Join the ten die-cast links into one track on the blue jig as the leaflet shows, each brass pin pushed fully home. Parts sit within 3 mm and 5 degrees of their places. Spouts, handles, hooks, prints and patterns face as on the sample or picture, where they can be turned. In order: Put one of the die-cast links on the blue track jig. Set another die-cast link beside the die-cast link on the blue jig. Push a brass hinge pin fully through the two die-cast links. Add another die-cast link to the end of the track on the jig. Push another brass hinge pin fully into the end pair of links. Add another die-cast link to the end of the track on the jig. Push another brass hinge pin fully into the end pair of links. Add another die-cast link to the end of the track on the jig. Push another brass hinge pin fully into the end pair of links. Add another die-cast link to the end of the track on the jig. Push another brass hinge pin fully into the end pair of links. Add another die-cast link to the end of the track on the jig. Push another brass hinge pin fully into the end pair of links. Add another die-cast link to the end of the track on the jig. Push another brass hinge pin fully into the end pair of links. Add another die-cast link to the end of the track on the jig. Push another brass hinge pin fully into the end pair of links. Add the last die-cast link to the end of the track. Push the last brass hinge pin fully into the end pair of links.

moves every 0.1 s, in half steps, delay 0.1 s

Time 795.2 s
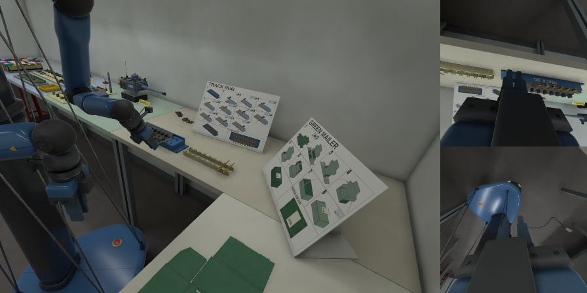C530 R419621349500600500511500401018e339567342 L436625452530585544417500556008e356580471

L424522536
L452526528
L478522518500500500500
L494512510
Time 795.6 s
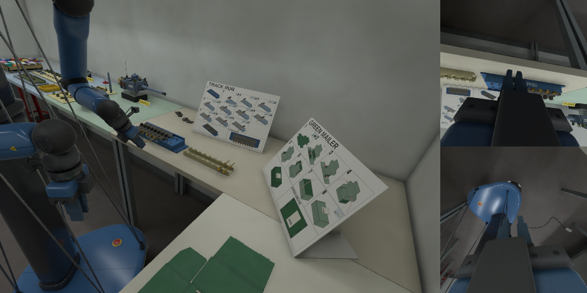C530 R419621349500600500511500401018e339567342 L422629459529585544416500555008e346572485

hold
hold
hold
L500510500
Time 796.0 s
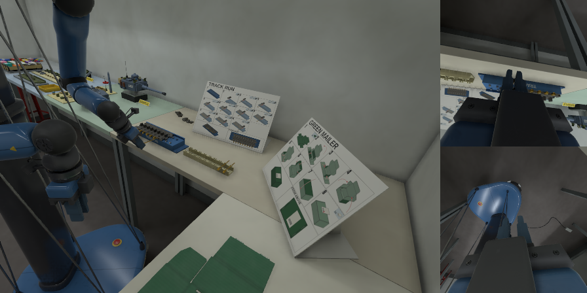C530 R419621349500600500511500401018e339567342 L422630459529585544416500555008e344571485

L502518502502498500500
L504512504
L506504504
L506502508
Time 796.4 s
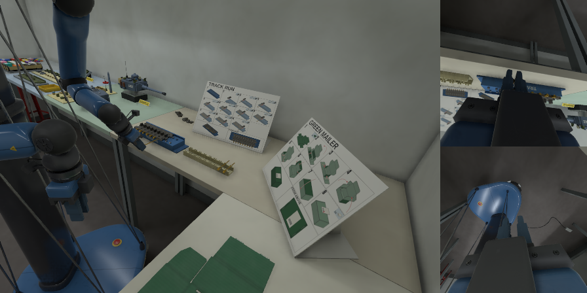C530 R419621349500600500511500401018e339567342 L422633460529584545416499554008e345572484

L508500512
L512498518
L516498524
L522500534
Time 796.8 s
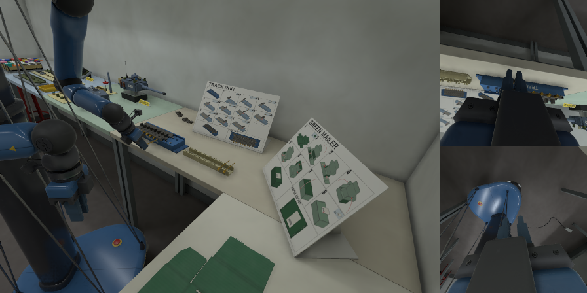C530 R418621349500600500511500401018e339567342 L424633463528585545416499554008e342572480

L528500542
L530500544
L530500544
L528500542
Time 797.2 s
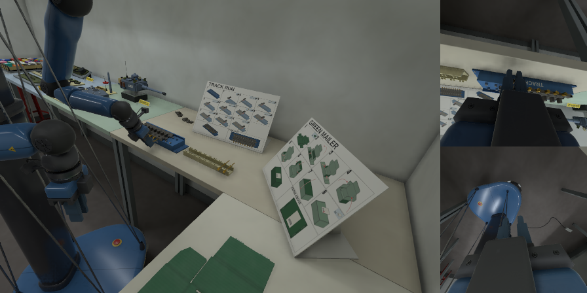C530 R418621348500600500511500401018e339567342 L429633470528585545416499554008e337572468

L524500538
L520500530
L516500522
L512500516
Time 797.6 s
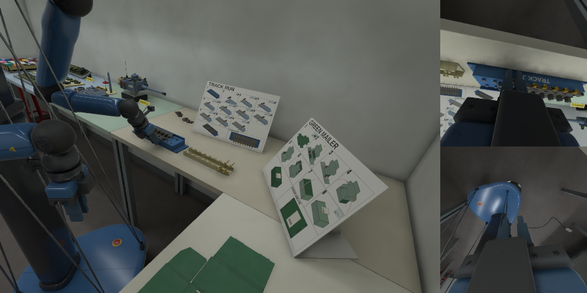C530 R419621348500600500511500401018e339567342 L433633477528585545416499554008e337574458

L508500512
hold
hold
hold
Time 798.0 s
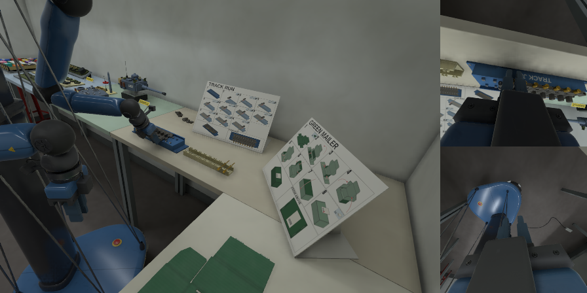C530 R418621348500600500511500401018e339567342 L434633477528585544416499554008e338574456

L504500504
L502500500502500498510
L500500500500500498509
hold
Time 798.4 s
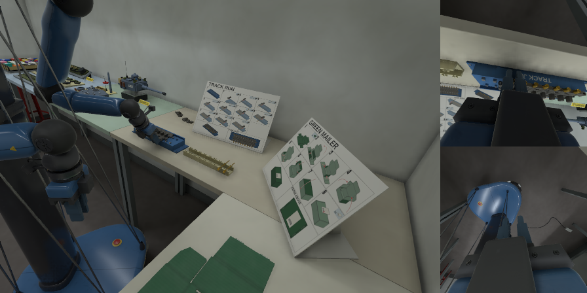C530 R419621349500600500511500401018e339567342 L434633477529585545416500554008e338574457

hold
hold
hold
hold
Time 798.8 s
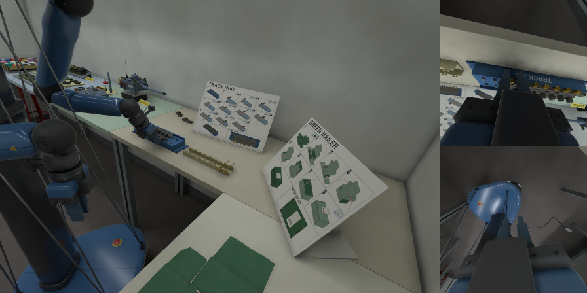C530 R419621349500600500511500401018e339567342 L434633477529585545416500554017e338574457

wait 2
L498486496
L494472490
L492458486500498500500
L494444486498496500511
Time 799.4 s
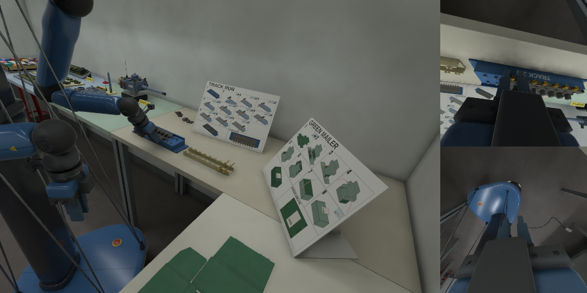C530 R419621349500600500511500401018e339567342 L433630476529585545416500554017e337574459

L506438496494490498500
L524438508488484496500
L540440522484476494500
L548442536482470494500
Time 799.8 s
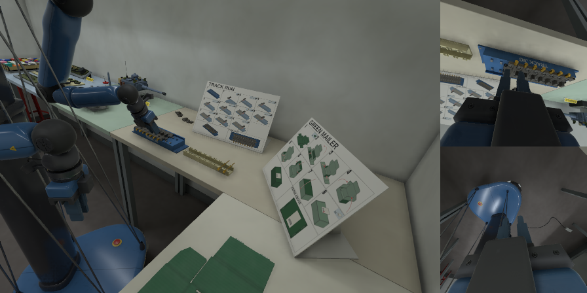C530 R419621349500600500511500401018e339567342 L435617475527586542412504548018e340575457

L552448546480468494500
L552460554480468494500
L550478564482468496500
L550494572482468496500
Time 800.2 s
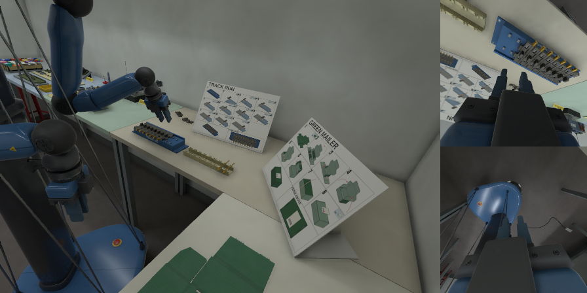C530 R419621349500600500511500401018e339567342 L446606485523591535404514525028e360583449

L548500576482468496500
L542500580482466498500
L536500584484466498500
L532500586484466498500
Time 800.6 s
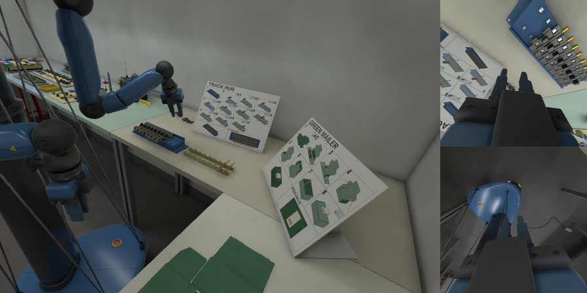C530 R419621349500600500511500401018e339567342 L456605502517595526402518497028e382585455

L524500586484466500500
L518500588484466500500
L512500588486466500500
L506500590486466502500
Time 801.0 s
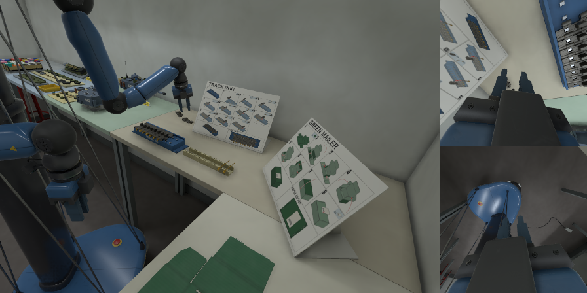C530 R419621349500600500511500401018e339567342 L462605522512598517406517469028e398582467

L502500590486466504500
L496502592488464504500
L490514590488464504500
L486528588488466504500
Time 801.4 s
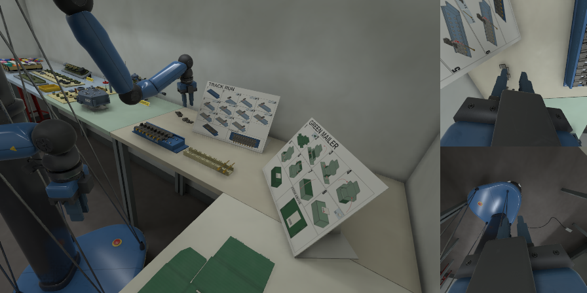C530 R419621349500600500511500401018e339567342 L462606542506599509418510444028e408576482

L484540580490470504500
L484548568494474504500
L488552544496482504500
L494552520498490502500
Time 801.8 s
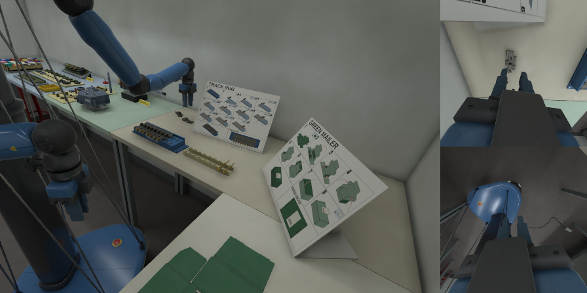C530 R419621349500600500511500401018e339567342 L459614560501600501433501425028e411569496

L498552506
L500548502
L500536500
L500522500
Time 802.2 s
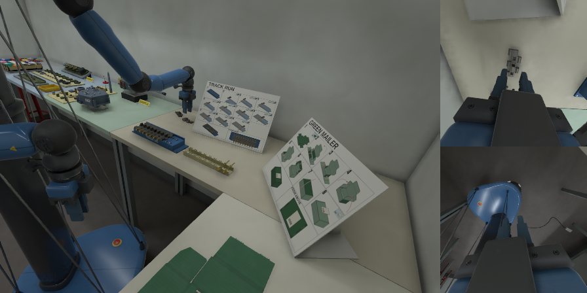C530 R419621349500600500511500401018e339567342 L458626563500600499437500422028e412568498

L500512498
hold
hold
hold
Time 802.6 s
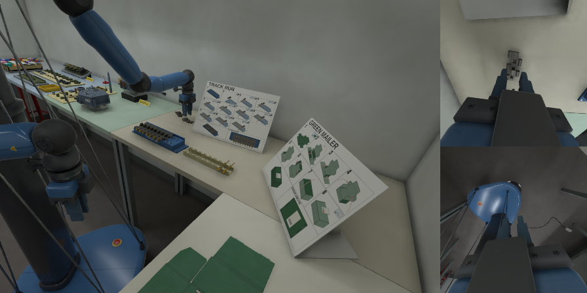C530 R419621349500600500511500401018e339567342 L458629563500600500437500423028e412568497

L500510500500498500500
L500522500
L500526500500498500500
L500526500
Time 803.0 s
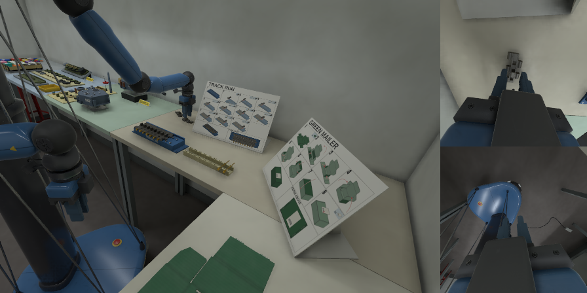C530 R419621349500600500511500401018e339567342 L458632563500600500438500422028e412568497

L500520500
L500514500
hold
hold
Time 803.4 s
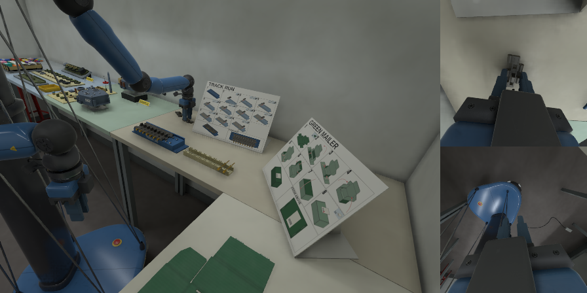C530 R419621349500600500511500401018e339567342 L458636563500600500438500422028e412567498

L500500498500498500472
hold
hold
hold
